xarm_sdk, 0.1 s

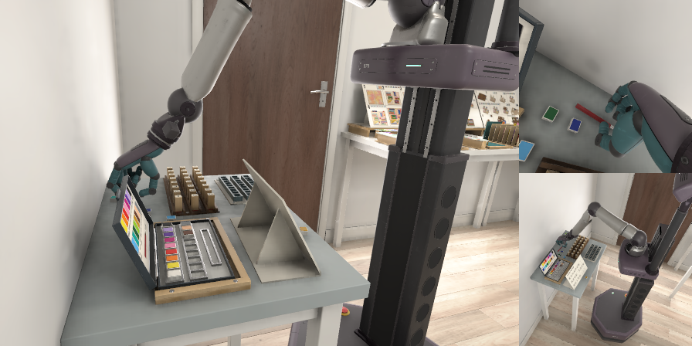R 635 -223 25, -1 0 -100, 94 -33 -1, 8, tips 17 31 106, 18 64 108, 6 43 74, -10 40 66, -22 39 60. Base. Camera 774 505 300, -52 -81 -28, -85 53 5
arm.set_servo_cartesian([634.7, -222.9, 24.6, -179.7, -0.1, 70.9])
arm.set_gripper_position(72)
arm.move_thumb(17.1, 30.6, 106.2)
arm.move_index(17.7, 64.0, 107.9)
arm.move_middle(6.3, 43.4, 74.0)
arm.move_ring(-9.9, 40.4, 66.3)
arm.move_little(-21.6, 39.1, 59.6)
base.move(0.0, 0.0, 0.0)

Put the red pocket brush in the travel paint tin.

arm.set_servo_cartesian([640.6, -223.8, 18.7, -180.0, -0.1, 70.8])
arm.set_gripper_position(75)
arm.move_thumb(17.1, 30.8, 106.2)
arm.move_index(17.7, 64.0, 107.8)
arm.move_middle(6.3, 43.5, 74.2)
arm.move_ring(-9.9, 40.5, 66.4)
arm.move_little(-21.4, 39.1, 59.6)
base.move(0.0, 0.1, 0.0)
